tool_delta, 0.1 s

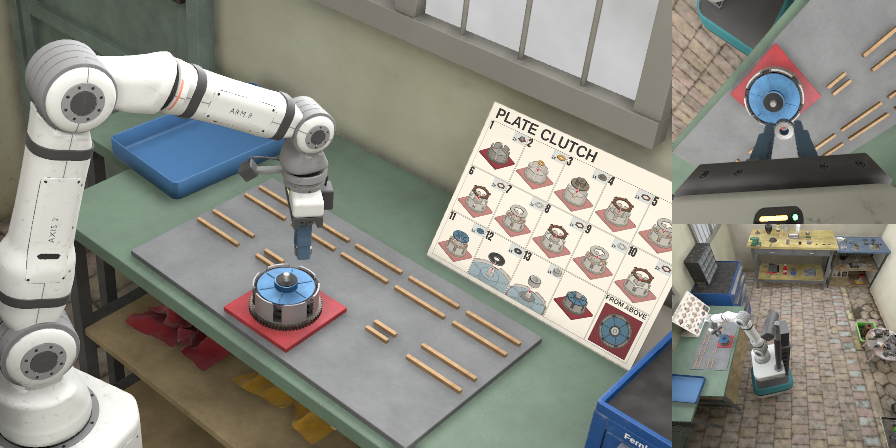R -6 1038 1373, 0 100 0, -15 0 99, 28. Base. Camera 1176, 3 59 81, 100 -5 0

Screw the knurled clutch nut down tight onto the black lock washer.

R524487513500500492472 B500500500
